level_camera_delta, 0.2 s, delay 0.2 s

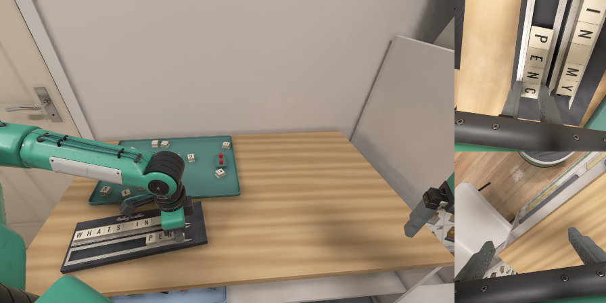R 361 326 187, 0 100 0, -91 0 42, 110. L -127 517 328, 0 100 0, -22 0 98, 25. Base. Head 25 38. Camera 556, 0 61 79, 100 0 0

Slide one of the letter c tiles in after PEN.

R500500500 L492500498500500501475 B500500500 E499500
